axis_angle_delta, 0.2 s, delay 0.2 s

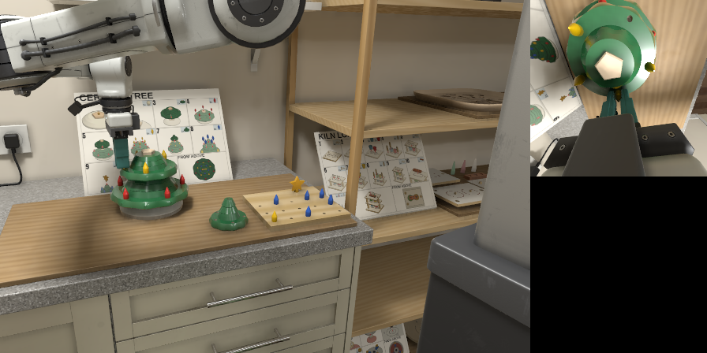R 829 75 140, 0 0 -100, -100 9 0, 12. Base. Camera -157 291 450, 80 -50 -34, -52 -85 2

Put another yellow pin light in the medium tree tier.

position: 0.0 0.0 0.0; rotation: 0.43 0.36 -0.83 0.1; gripper: 2.8
base: 0.0 0.0 0.0
